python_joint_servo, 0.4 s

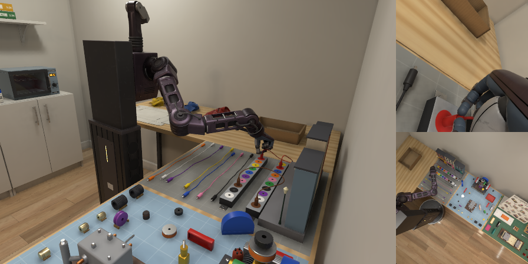R joints -42 41 64 89 67 -61 -35, 193 -625 47, -4 -17 -98, 97 -25 0, 0, tips 14 28 89, 16 44 91, 6 37 53, -8 35 47, -18 35 43. Torso joints 662. Base. Camera -732 -964 490, 75 56 -35, 61 -79 3
arm.servo_j([-0.734, 0.719, 1.115, 1.552, 1.163, -1.067, -0.609])
arm.gripper.move(0.000)
arm.move_thumb(0.014, 0.028, 0.089)
arm.move_index(0.016, 0.044, 0.091)
arm.move_middle(0.006, 0.037, 0.053)
arm.move_ring(-0.008, 0.035, 0.047)
arm.move_little(-0.018, 0.035, 0.043)
torso.move(0.662)
base.move(0.000, 0.000, 0.000)

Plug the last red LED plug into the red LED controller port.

arm.servo_j([-0.759, 0.738, 1.166, 1.559, 1.187, -1.104, -0.605])
arm.gripper.move(0.009)
arm.move_thumb(0.014, 0.024, 0.091)
arm.move_index(0.014, 0.054, 0.092)
arm.move_middle(0.005, 0.036, 0.063)
arm.move_ring(-0.008, 0.034, 0.055)
arm.move_little(-0.017, 0.033, 0.049)
